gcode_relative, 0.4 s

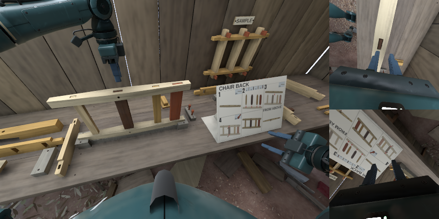R 366 -391 182, 78 17 -60, -60 48 -64, 42. L 545 179 347, 0 -2 -100, 97 23 0, 27. Base. Head 0 43. Camera 112 0 576, 73 0 -68, 0 -100 0

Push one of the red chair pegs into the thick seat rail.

T1 G91 G1 X15.1 Y47.5 Z0.1 A-24.0 B-4.5 C25.5 S42.1
T2 G91 G1 X16.1 Y27.7 Z6.5 A-18.7 B-4.3 C1.3 S0.0
